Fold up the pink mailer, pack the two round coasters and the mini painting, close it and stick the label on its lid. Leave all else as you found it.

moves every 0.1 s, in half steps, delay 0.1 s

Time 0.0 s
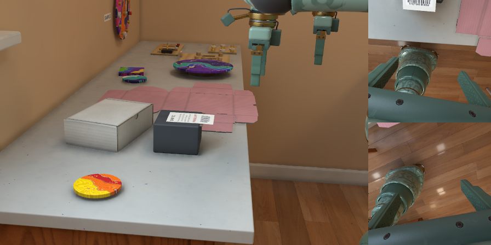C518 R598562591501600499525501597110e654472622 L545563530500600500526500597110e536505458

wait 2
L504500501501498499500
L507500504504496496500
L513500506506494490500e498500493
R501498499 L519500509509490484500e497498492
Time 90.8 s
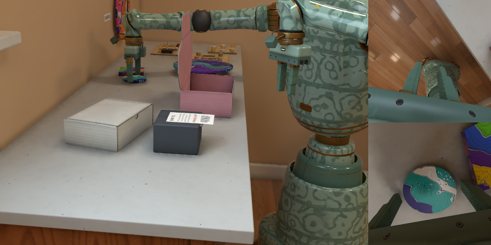C518 R451606693500600501514499599110e516551727 L568576554500600500450500586030e633535525

hold
R500498500500500500480
hold
hold
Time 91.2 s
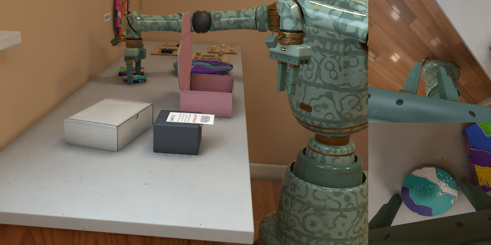C518 R451606693500600501514499599095e516551727 L567576554500600500450500586030e633535525

hold
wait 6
R503460500
R505424497
R512410495
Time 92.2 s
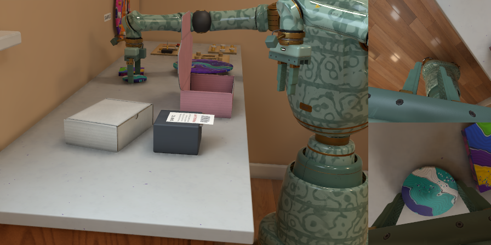C518 R451601693500600500514500599095e516548727 L567576554500600500450500586030e633535525

R522414493
R538426491499500499500
R555442490
R576464490
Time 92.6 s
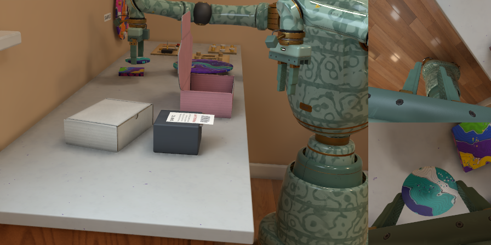C518 R457584691499600500514500599095e517541733 L567576554500600500450500586030e633535525

R593480489
R604490488
R608494486500498497500
R610498485
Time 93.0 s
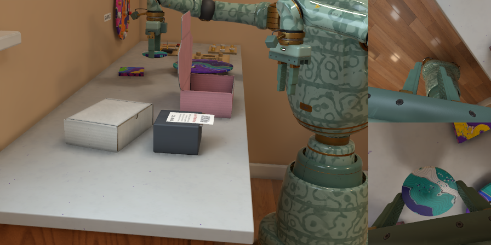C518 R477580688499600500514500599095e523540745 L567576554500600500450500586030e633535525

R608498486
R610498488
R611498486
R610496485
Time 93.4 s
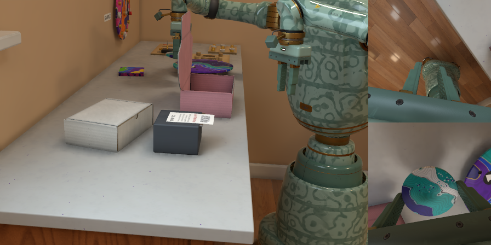C518 R500579685499600500513500599095e527538752 L567576554500600500450500586030e633535525

R608496483
R595498474
R578498463
R556498443
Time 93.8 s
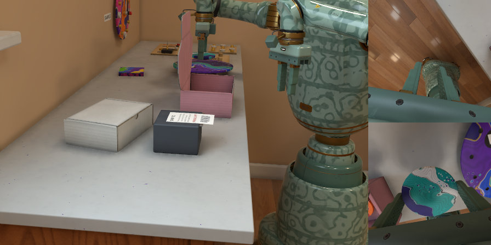C518 R521579680499600500513500599095e527536751 L568576554500600500450500586030e633535525

R534500426
R511500409
R497500398
R491500393497498500500
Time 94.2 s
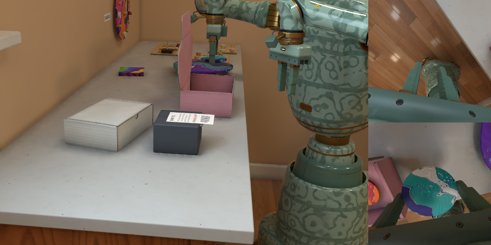C518 R526579664500600501513499599095e517534732 L567576554500600500450500586030e633535525

R489500392
R488500393
R488502393
R488506399
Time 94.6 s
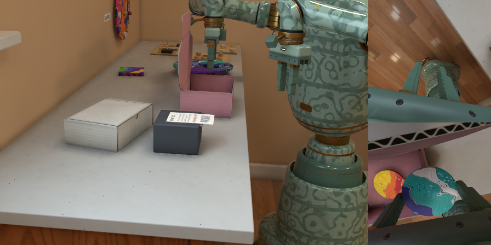C518 R523579641500600500512500599095e513532710 L567576554500600500450500586030e633535525

R488510404
R490514411e506520415
R492516421
R496510451
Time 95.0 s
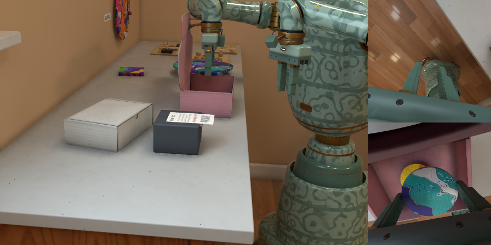C518 R521582621501600500512500599095e514535691 L568576554500600500450500586030e633535525

hold
hold
hold
hold
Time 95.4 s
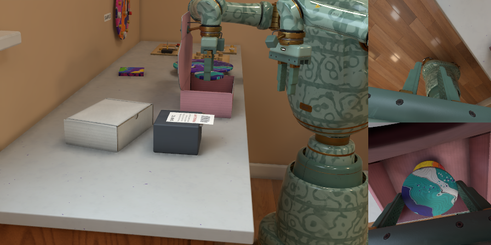C518 R520583617500600499512501599095e514536689 L567576554500600500450500587030e633535525

hold
R500500500
hold
hold
